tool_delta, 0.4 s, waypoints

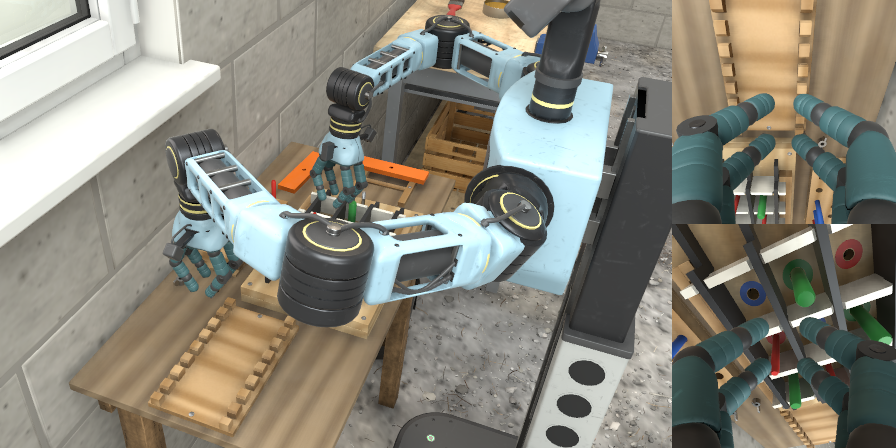R 33 745 1116, -7 99 -10, 74 -1 -68, 22, tips 19 -19 131, 19 19 131, -19 19 131, -19 -19 131. L -168 697 795, 0 100 0, -93 0 37, 13, tips 19 15 131, 19 -15 131, -19 -15 131, -19 14 131. Base. Camera 836, 3 59 81, 100 -4 0

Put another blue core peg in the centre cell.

R387369521501500500501t500500500i500500500m500500500r500500500 L501501501500500500499t500500500i500500500m500499500r500500500 B500500500
